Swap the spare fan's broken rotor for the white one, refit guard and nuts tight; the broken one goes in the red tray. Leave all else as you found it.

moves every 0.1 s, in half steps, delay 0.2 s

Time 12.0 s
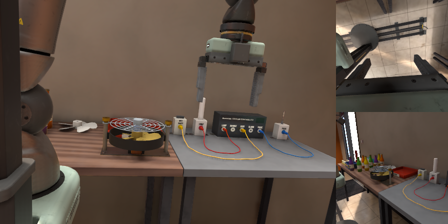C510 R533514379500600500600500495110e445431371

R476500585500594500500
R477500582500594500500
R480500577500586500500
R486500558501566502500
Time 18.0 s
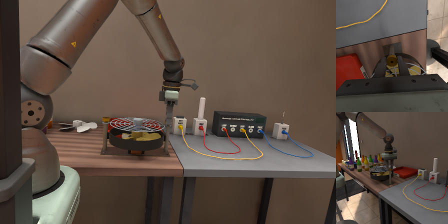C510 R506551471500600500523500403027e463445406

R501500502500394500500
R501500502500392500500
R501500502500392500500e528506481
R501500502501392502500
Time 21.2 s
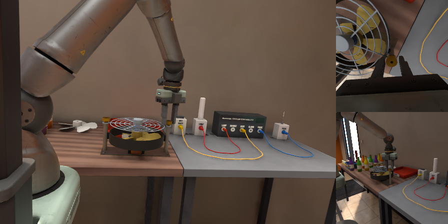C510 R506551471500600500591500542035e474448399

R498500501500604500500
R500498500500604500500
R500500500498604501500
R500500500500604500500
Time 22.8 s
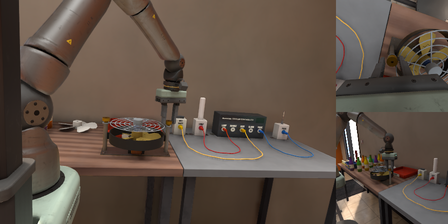C510 R506551471500600500405500469035e455445412

R500500500500602500500e485502514
R500500500500588500500
R502500499500568500465
R500502500500524500500
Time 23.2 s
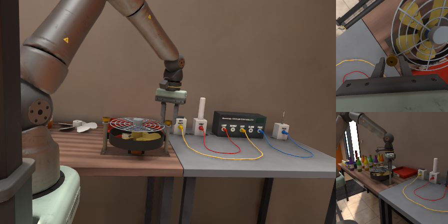C510 R506551471500600501410500543035e451446415

R500502500500476500500
R500500500500434500500
R500500500500404500500
R500500500499394498500
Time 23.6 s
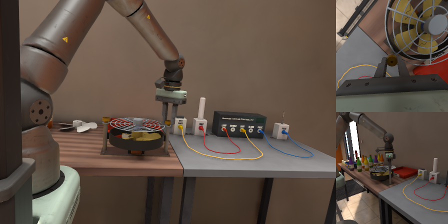C510 R506551471500600501405499532025e451446415

R500500500499394498500e524498482
R500500500500392500500
R502500499500392500500
R502500499500392500500
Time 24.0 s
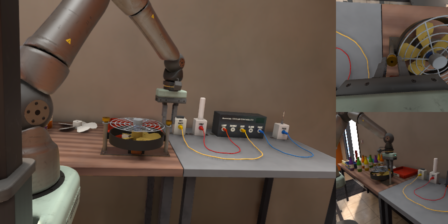C510 R506551471500600500412500452025e456445411

R502500499500392500500
R503500500500392500500
R503500500500392500500
R501500502500392500500e526502481
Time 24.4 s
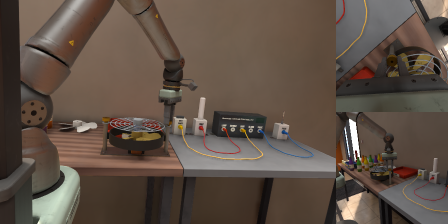C510 R506551471500600500476500403025e460445408

R501500502500394500500
R501500502500394500500
R501500502501392502500
R501500502501392502500
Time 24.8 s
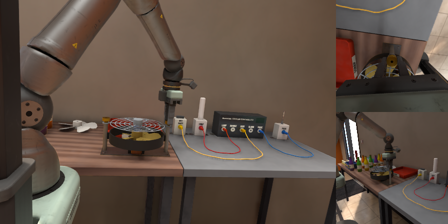C510 R506551471500600500556500417025e465446404

R501500502501392502500
R501500502501392502500e528506481
R501500502501392502500
R501500502501392502500
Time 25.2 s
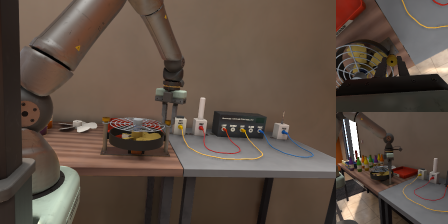C510 R506551471500600500599500486025e470446401

R500500503501392502500
R500500503501392502500
R500500503500394500500e533512480
R500500503500394500500
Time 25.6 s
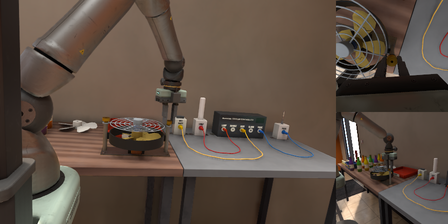C510 R506550471500600500577500564025e475448398

R500500503501392502500
R500500503501392502500
R498500501501392502500
R498500501500392500500
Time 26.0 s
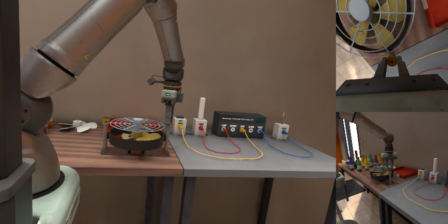C510 R506550471500600500505500600025e482451393

R498500501500396500500e536524481
R500500500500410500500
R500500500500428500500
R500500500500458500500
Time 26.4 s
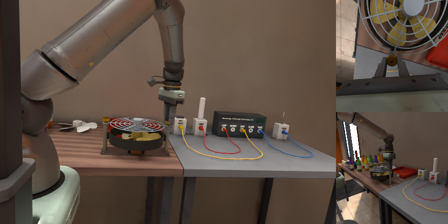C510 R506550471500600500433500575025e489455390

hold
hold
R500500500500516500510
R500500500500538500500
